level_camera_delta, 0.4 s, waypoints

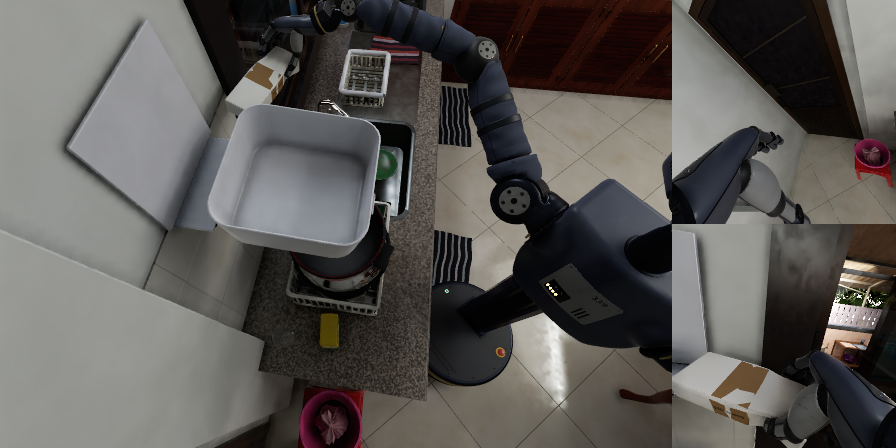R -176 571 705, -49 79 -36, -84 -32 43, 49, tips 17 10 125, 21 76 126, 4 72 126, -13 73 122, -28 69 109. L 274 444 -267, 0 100 0, 81 0 58, 96, tips 15 12 123, 21 -106 124, 4 -106 125, -13 -107 122, -28 -104 102. Camera 2105, -4 91 42, 100 4 0

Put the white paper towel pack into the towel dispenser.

R485501481500496499485t499512500i500496499m500497499r500498500l501498500 L499500500
